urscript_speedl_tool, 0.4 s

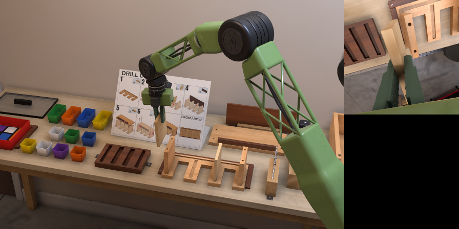R -40 1007 1567, 8 100 -5, 97 -9 -24, 11. Base. Camera 1224, 0 53 85, 100 -1 0

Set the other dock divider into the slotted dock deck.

speedl(in_tool([0.000, 0.219, 0.038, -0.09, -0.04, 0.00]), a=5)
rq_move(255)
set_base([0.000, 0.000, 0.000])
